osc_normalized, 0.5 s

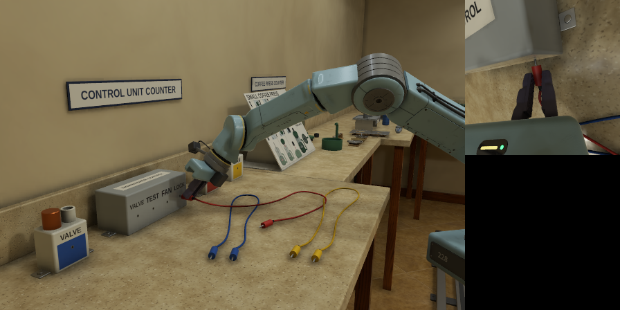R 764 -238 43, 61 -13 -79, -60 -72 -35, 12. Camera 867 686 336, -21 -95 -21, -98 22 0

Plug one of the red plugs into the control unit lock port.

[0.062, -0.056, 0.009, -0.015, -0.025, -0.011, 1.00]
